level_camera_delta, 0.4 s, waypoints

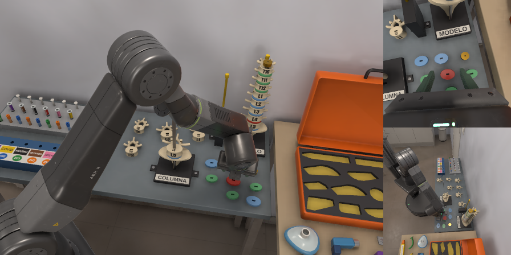R 167 842 618, 11 91 41, 97 0 -25, 63. Base. Camera 903, 2 72 69, 100 -3 0

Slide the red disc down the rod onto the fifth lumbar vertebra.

R499545499500501500500 B500500500
